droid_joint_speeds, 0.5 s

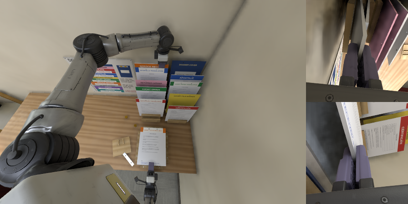R joints -29 -4 -20 63 -29 51 -85, 162 18 63, 77 63 -1, 1 1 100, 4. L joints 91 46 -93 77 88 -87 -19, 623 342 493, 3 3 -100, -77 -63 -5, 5. Torso joints 601. Base. Head 42 62. Camera 208 43 951, 35 31 -88, 67 -74 0

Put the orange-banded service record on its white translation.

[0.02, 0.00, -0.01, -0.02, -0.01, -0.02, 0.01, 0.99, 0.04, 0.00, 0.02, 0.01, 0.02, -0.06, 0.00, 1.00, 0.000, 0.000, 0.000, 0.000, 0.00, 0.00]
